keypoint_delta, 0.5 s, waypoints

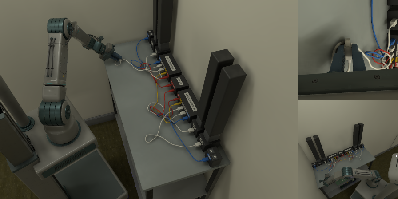R -193 1145 1250, 74 66 10, 66 -75 5, 13. Base. Camera 1168, 0 78 62, 100 0 0

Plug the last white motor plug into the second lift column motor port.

R502489501508491503492510503 B500500500
